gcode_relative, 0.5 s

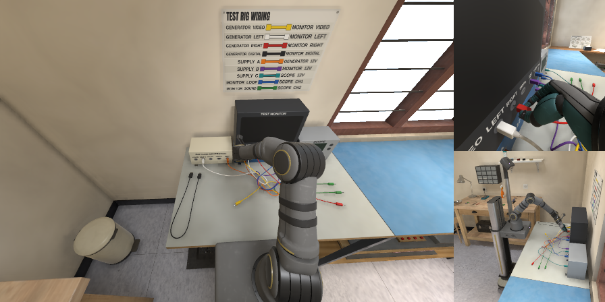R 599 -31 134, 69 -1 -73, 0 -100 0, 0, tips 14 31 104, 13 51 105, 6 38 53. Base. Head -3 45. Camera 20 154 718, 71 -4 -71, -5 -100 0

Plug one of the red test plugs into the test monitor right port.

G91 G1 X0.6 Y-0.1 Z-0.2 A0.0 B0.0 C0.0 S0.0
M100 (thumb) 2.0 14.1 -7.8
M100 (index) 3.6 -13.5 -8.8
